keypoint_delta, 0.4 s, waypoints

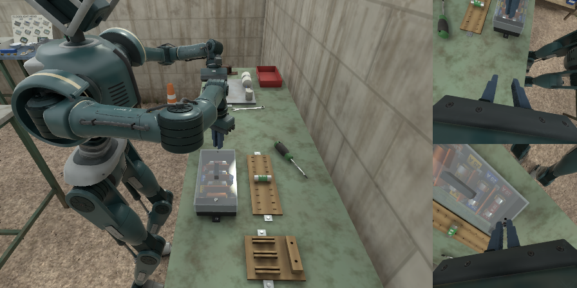R -5 526 691, 0 100 0, -79 1 62, 9. L -19 470 941, -1 82 -57, -100 0 3, 30. Camera 623, -1 61 80, 100 2 0

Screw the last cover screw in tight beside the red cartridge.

R499516502492500505506500493 L500500500
